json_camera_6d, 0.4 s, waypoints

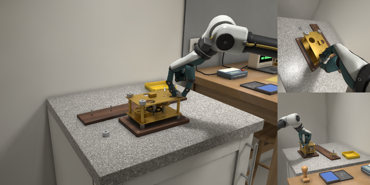R 131 0 784, 0 94 33, -88 -16 44, 12, tips 15 35 123, 24 63 125, 6 60 124, -10 40 60, -21 39 54. Base. Camera 1227, 0 -95 -32
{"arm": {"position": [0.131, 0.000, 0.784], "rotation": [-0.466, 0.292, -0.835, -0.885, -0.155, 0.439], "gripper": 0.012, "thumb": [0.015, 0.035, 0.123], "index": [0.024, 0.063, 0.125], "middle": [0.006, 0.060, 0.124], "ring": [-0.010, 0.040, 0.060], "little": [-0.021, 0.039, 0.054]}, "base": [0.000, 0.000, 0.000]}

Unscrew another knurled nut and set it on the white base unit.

{"arm": {"position": [0.131, -0.001, 0.784], "rotation": [0.207, 0.317, -0.926, -0.978, 0.061, -0.198], "gripper": 0.000, "thumb": [0.014, 0.041, 0.122], "index": [0.023, 0.055, 0.124], "middle": [0.006, 0.056, 0.123], "ring": [-0.009, 0.041, 0.056], "little": [-0.021, 0.041, 0.051]}, "base": [0.000, 0.000, 0.000]}
